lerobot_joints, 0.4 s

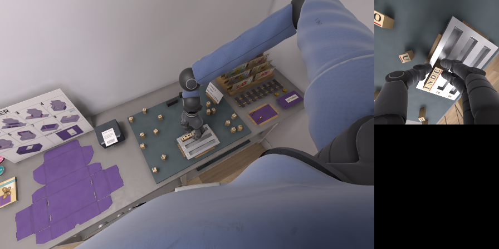R joints 82 38 -122 120 -62 -19 -46, 508 -190 55, -7 -1 -100, -83 -55 7, 20, tips 0 -22 177, 15 18 177, -15 22 178. Torso joints 899. Head -19 60. Camera 120 -28 897, 46 -16 -87, -33 -95 0
{"j1.pos": 81.8, "j2.pos": 38.3, "j3.pos": -121.6, "j4.pos": 119.6, "j5.pos": -61.7, "j6.pos": -19.4, "j7.pos": -46.3, "grip.pos": 13, "thumb_x.pos": 0.0, "thumb_y.pos": -22.2, "thumb_z.pos": 176.7, "index_x.pos": 15.2, "index_y.pos": 18.0, "index_z.pos": 177.2, "middle_x.pos": -15.2, "middle_y.pos": 21.8, "middle_z.pos": 178.4, "t1.pos": 898.6, "pan.pos": -19.0, "tilt.pos": 60.5}

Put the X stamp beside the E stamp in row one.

{"j1.pos": 82.6, "j2.pos": 38.6, "j3.pos": -121.0, "j4.pos": 120.6, "j5.pos": -62.6, "j6.pos": -18.7, "j7.pos": -44.4, "grip.pos": 14, "thumb_x.pos": 0.0, "thumb_y.pos": -23.2, "thumb_z.pos": 176.6, "index_x.pos": 15.2, "index_y.pos": 20.5, "index_z.pos": 177.6, "middle_x.pos": -15.2, "middle_y.pos": 21.1, "middle_z.pos": 178.4, "t1.pos": 898.7, "pan.pos": -19.0, "tilt.pos": 60.3}
